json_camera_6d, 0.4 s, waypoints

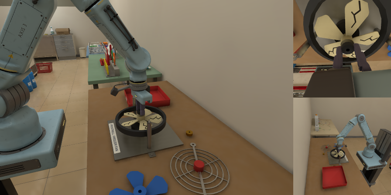R -30 45 674, 1 91 41, 45 36 -82, 27. Base. Camera 429, -2 -91 -41
{"arm": {"position": [-0.030, 0.045, 0.674], "rotation": [0.894, -0.195, 0.404, 0.448, 0.362, -0.817], "gripper": 0.027}, "base": [0.000, 0.000, 0.000]}

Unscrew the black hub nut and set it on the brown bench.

{"arm": {"position": [-0.037, 0.049, 0.666], "rotation": [0.165, -0.416, 0.894, 0.986, 0.050, -0.158], "gripper": 0.018}, "base": [0.000, 0.000, 0.000]}
